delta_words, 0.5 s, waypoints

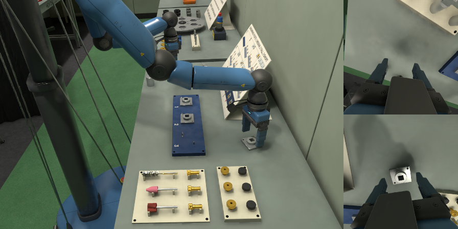R 259 666 801, 0 100 -1, 31 -1 -95, 82. L -28 618 1336, 0 100 0, 25 0 -97, 69. Base. Camera 707, -3 57 82, 100 5 0

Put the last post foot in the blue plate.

R down 27 tipaway 0 L right 0 B500500500
